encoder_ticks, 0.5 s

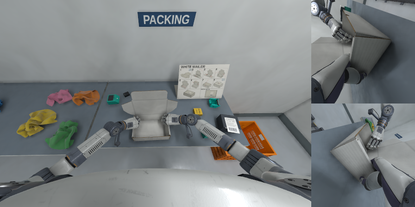R joints 18 35 -48 88 77 -36 -87, 491 -95 833, 44 15 -88, -5 99 15, 13, tips 14 44 121, 21 71 125, 4 72 125, -13 72 121, -28 71 109. L joints 5 37 -38 97 43 -30 -71, 486 164 830, 63 10 -77, -10 99 5, 4, tips 14 -45 123, 21 -64 124, 4 -65 124, -12 -65 122, -28 -65 109. Torso joints 853. Base. Head 0 53. Camera 123 -1 1556, 60 0 -80, 0 -100 0
2254,2444,1498,3050,2928,1644,1061,13,14,44,121,21,71,125,4,72,125,-13,72,121,-28,71,109,2100,2469,1613,3157,2542,1712,1243,4,14,-45,123,21,-64,124,4,-65,124,-12,-65,122,-28,-65,109,853,0,0,2048,2046,2651

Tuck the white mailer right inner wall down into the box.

2204,2436,1549,3024,3087,1673,877,0,18,62,112,20,60,122,4,62,123,-12,68,120,-28,68,109,2103,2473,1605,3150,2556,1726,1230,0,13,-64,114,21,-57,122,4,-58,122,-12,-62,121,-28,-65,109,853,0,0,2048,2045,2651
